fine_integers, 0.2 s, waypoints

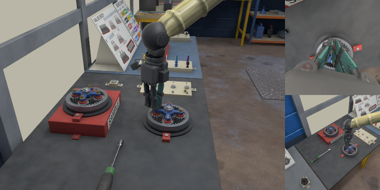R 696 -249 71, 1 1 -100, -34 -94 -1, 9. Base. Camera 456 475 509, 32 -82 -47, -93 -36 0
69568,-24852,7127,-30825,5349,-63,942,0,0,0

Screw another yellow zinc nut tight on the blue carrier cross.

69220,-25414,7194,-28703,12686,-89,0,-6,3,-4
